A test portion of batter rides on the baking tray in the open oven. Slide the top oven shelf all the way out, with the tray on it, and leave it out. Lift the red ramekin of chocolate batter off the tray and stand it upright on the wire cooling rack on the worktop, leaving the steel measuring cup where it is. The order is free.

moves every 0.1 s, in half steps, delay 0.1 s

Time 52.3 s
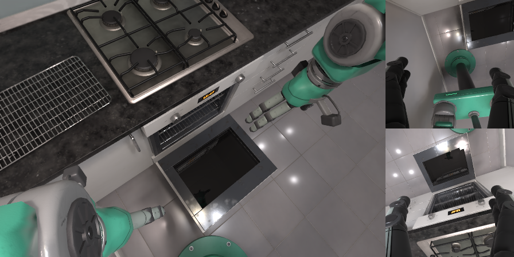C567 R564601301500600500406500465126t500425646i512574647m488574647e589517244 L480594241500600500594500535126t500575645i512426647m488426647e500514182

hold
R498510502502504502500t500506500i500494500m500494500
R496526506506508504500t500512500i500489500m500489500
R496548512508514506500t500511500i500489500m500489500
R491568522514520508500t500509499i500490499m500490499
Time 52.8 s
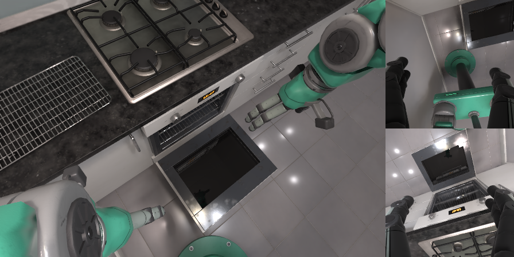C567 R564605302498600503405499469115t500434646i512565647m488565647e589518244 L480594241500600500594500535126t500575645i512426647m488426647e500514182

R489584526516526512500t500507500i500489500m500489500
R489592526518528514500t500506500i500489500m500489500
R489596526518530516500t500506500i500488500m500488500
R489596528518530518500t500506500i500489500m500489500
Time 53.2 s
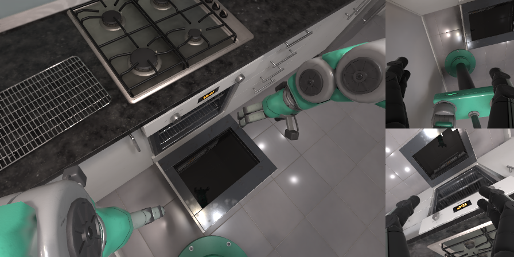C567 R561623308491598515401493488093t500443646i512552647m488552647e589524246 L480594241500600500594500535126t500575645i512426647m488426647e500514182

R489596528518528520500t500507500i500489500m500489500
R487596528516528520500t500508500i500488500m500488500
R489596528516528520500t500509500i500488500m500488500
R489598526515528522500t500509500i500488500m500488500
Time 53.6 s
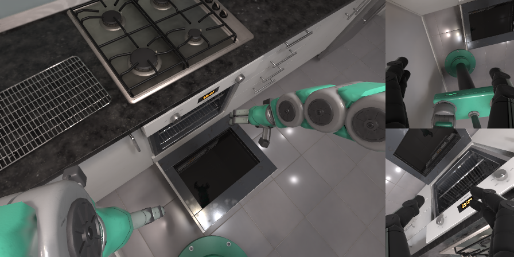C567 R558645315482594528403479508071t500451646i512539647m488539647e589534252 L480594241500600500594500535126t500575645i512426647m488426647e500514182

R487596528515528524500t500509500i500489500m500489500
R487598528513526524500t500509500i500495500m500495500
R487600530513526524500t500511500i500496500m500496500
R485602532513524526500t500512500
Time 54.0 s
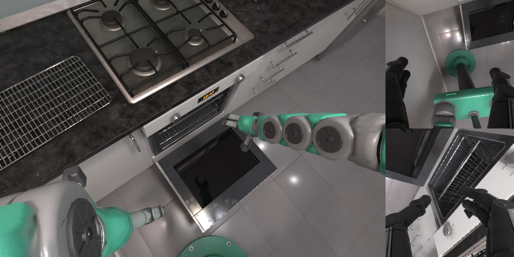C567 R555666321473587542411461524049t500462646i512528647m488528647e591549262 L480594241500600500594500535126t500575645i512426647m488426647e500514182

R481602534513520528500t500503499i500495499m500495499
R479600536513518528500t500511497i500489497m500489497e570640572
R479602538511516530500t500503500i500499500m500499500e570652564
R477602541511512530500t500509498i500496499m500496499e553652553
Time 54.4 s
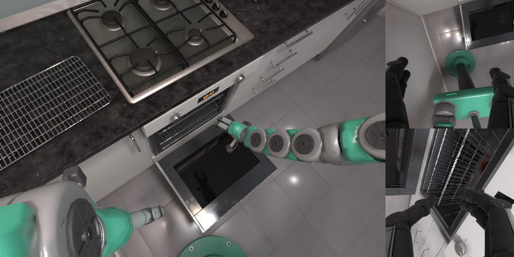C567 R551688329464576553426442533031t500473644i512521645m488521645e601574278 L480594241500600500594500535126t500575645i512426647m488426647e500514182

R473596543511508530500t500499501i500505501m500505501e537646545
R473592545509506530500i500504501m500504501e519638536
R471586547507502528500e505626530
R471584543505496526500e489614526
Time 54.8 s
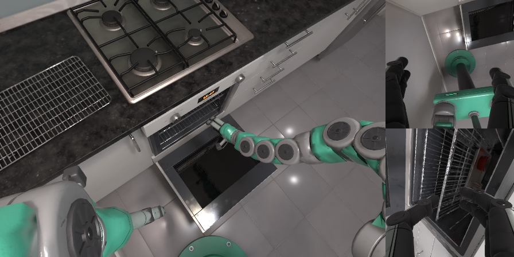C567 R545708339451563560443425533034t500474645i512524646m488524646e608605288 L480594241500600500594500535126t500575645i512426647m488426647e500514182

R475578545505496524500e467598531
R475574545505494524500
R471574541503492524500
R467572545501494522500
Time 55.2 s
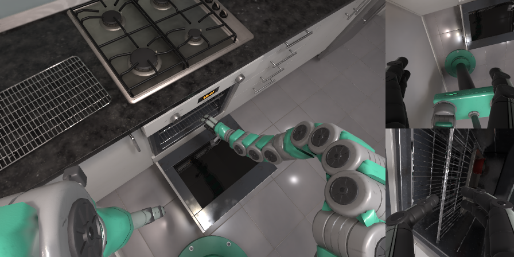C567 R538725349437551559456414528035t500473645i512525647m488525647e602627296 L480594241500600500594500535126t500575645i512426647m488426647e500514182

R461568551500496520500
R457554557500496514500
R457540559502498506500
R461526553
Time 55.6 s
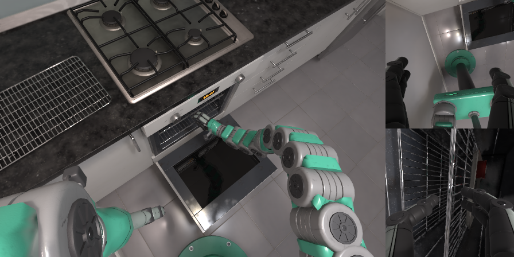C567 R529738361429543555466410527035t500473645i512526647m488526647e589646303 L480594241500600500594500535126t500575645i512426647m488426647e500514182

R467516541
R475508533
R481502528
R486500520
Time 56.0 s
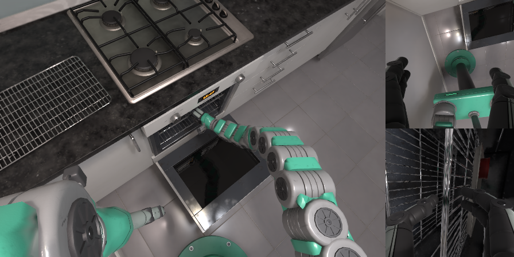C567 R523741369429542556467409526035t500473645i512526647m488526647e581653305 L480594241500600500594500535126t500575645i512426647m488426647e500514182

hold
hold
hold
hold
R500502502t500503500i500496500m500496500
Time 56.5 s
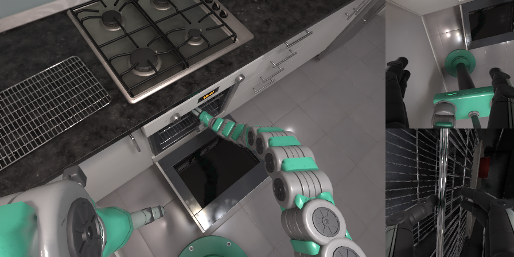C567 R521741371429542556467409526035t500473645i512526647m488526647e579654306 L480594241500600500594500535126t500575645i512426647m488426647e500514182

Rt500505500i500495500m500495500
Ri500495500m500495500
R500500500t500505500i500495500m500495500
Rt500504500i500495500m500495500
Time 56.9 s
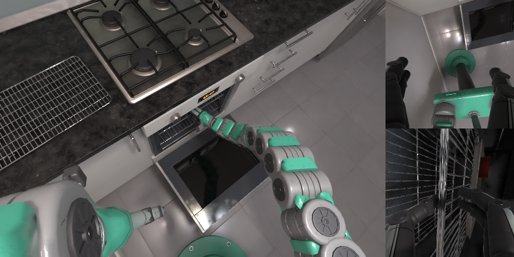C567 R521741371429542556467409526027t500477645i512521647m488521647e579654306 L480594241500600500594500535126t500575645i512426647m488426647e500514182

Rt500504500i500495500m500495500
Rt500504500i500495500m500495500
Rt500504500i500495500m500495500
Rt500499500i500495500m500495500
